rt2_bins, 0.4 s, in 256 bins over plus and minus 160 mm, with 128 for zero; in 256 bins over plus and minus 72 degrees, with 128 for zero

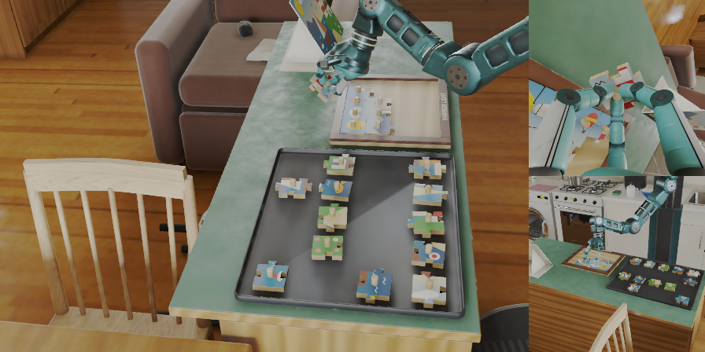R 525 -411 94, 47 -44 -76, -3 -87 49, 7, tips 0 -12 151, 10 6 151, -10 6 152. Base. Camera 618 1096 879, 5 -82 -57, -100 0 -7

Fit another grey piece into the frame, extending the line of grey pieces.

0 68 96 121 169 146 66 255 128 128 128 128 127 128 128 128 128 128 128 128
